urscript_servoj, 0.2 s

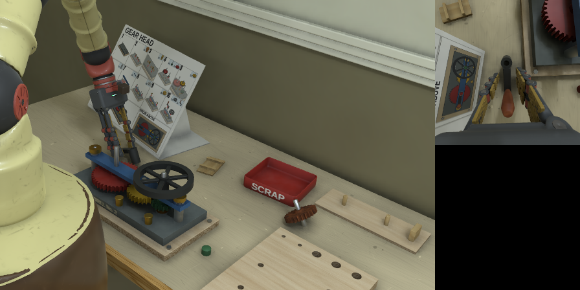R joints -30 54 28 59 -23 57 -37, 629 249 36, -5 -40 -91, -99 13 0, 42. Torso joints 382. Base. Camera -412 -665 823, 76 44 -48, 54 -84 8
servoj([-0.5313, 0.9405, 0.4823, 1.0264, -0.3946, 0.9881, -0.6438])
rq_move(174)
set_torso([0.382])
set_base([0.000, 0.000, 0.0000])

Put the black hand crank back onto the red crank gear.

servoj([-0.5275, 0.9404, 0.4812, 1.0263, -0.3864, 0.9861, -0.6542])
rq_move(238)
set_base([0.000, 0.000, 0.0001])
